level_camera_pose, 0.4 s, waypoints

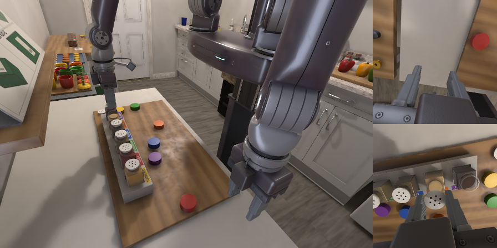R -255 334 598, 0 100 0, -47 0 88, 36. L 142 332 216, 0 100 0, -47 0 88, 47. Base. Camera 495, 4 57 82, 100 -7 0
R436583400500600500453500588036 L535583304500600500453500588047 B500500500

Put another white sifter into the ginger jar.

R436592400500600500453500588032
